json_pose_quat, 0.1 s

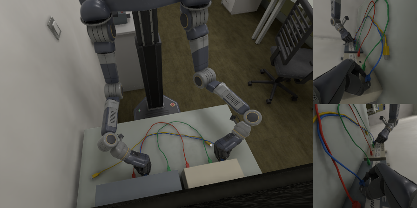R 631 -134 57, 64 4 -76, 0 100 6, 1, tips 16 36 124, 17 59 125, 7 45 63, -10 43 56, -22 42 51. L 633 241 58, 66 -9 -75, 9 100 -4, 1, tips 17 -36 124, 16 -59 125, 7 -45 63, -11 -43 56, -22 -42 51. Base. Camera 739 -53 812, -53 4 -84, 17 98 -6
{"right": {"position": [0.631, -0.134, 0.057], "rotation": [0.343, 0.010, 0.939, 0.026], "gripper": 0.001, "thumb": [0.016, 0.036, 0.124], "index": [0.017, 0.059, 0.125], "middle": [0.007, 0.045, 0.063], "ring": [-0.010, 0.043, 0.056], "little": [-0.022, 0.042, 0.051]}, "left": {"position": [0.633, 0.241, 0.058], "rotation": [0.352, 0.033, 0.935, -0.035], "gripper": 0.001, "thumb": [0.017, -0.036, 0.124], "index": [0.016, -0.059, 0.125], "middle": [0.007, -0.045, 0.063], "ring": [-0.011, -0.043, 0.056], "little": [-0.022, -0.042, 0.051]}, "base": [0.000, 0.000, 0.000]}

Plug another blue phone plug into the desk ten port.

{"right": {"position": [0.646, -0.138, 0.058], "rotation": [0.348, 0.013, 0.937, 0.024], "gripper": 0.000, "thumb": [0.018, 0.065, 0.109], "index": [0.022, 0.029, 0.110], "little": [-0.021, 0.042, 0.052]}, "left": {"position": [0.648, 0.245, 0.061], "rotation": [0.358, 0.028, 0.933, -0.032], "gripper": 0.000, "thumb": [0.019, -0.067, 0.109], "index": [0.022, -0.029, 0.110], "little": [-0.021, -0.041, 0.052]}}
